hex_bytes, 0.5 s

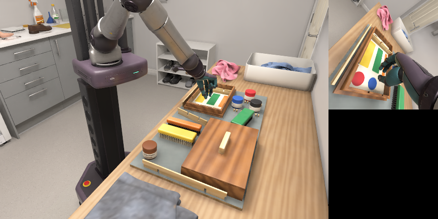R 208 481 952, 24 96 -11, 60 -6 80, 13, tips 15 33 124, 24 61 126, 6 61 126, -10 40 66, -22 40 59. Base. Camera 1359, 0 51 86, 100 0 0

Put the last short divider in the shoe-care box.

7C62A37CD83471D92CDC28008008008008008008008008008008008008077F4808800800800
